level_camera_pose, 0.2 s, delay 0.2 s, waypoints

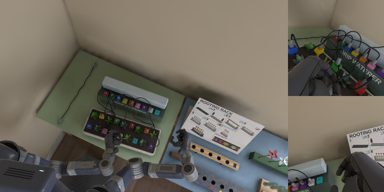R 262 1176 229, -55 63 54, 70 0 71, 11, tips 17 28 107, 17 66 108, 6 43 74, -10 40 66, -22 39 60. L -34 1328 254, 63 59 51, 65 -4 -76, 0, tips 19 -40 105, 19 -52 107, 7 -44 63, -10 -42 56, -22 -41 51. Base. Camera 1477, 8 93 36, 100 -8 0
R565794307445563554570500571011t500500500i500500500m500500500r500500500l500500500 L491832314563559551565496424000t500500500i500500500m500500500r500500500l500500500 B500500500

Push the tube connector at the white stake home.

R566794308445563554570500571011t500500499m500501500 L491836314558560555571496430000t503474478i507526476m500500501r499498499l500499499
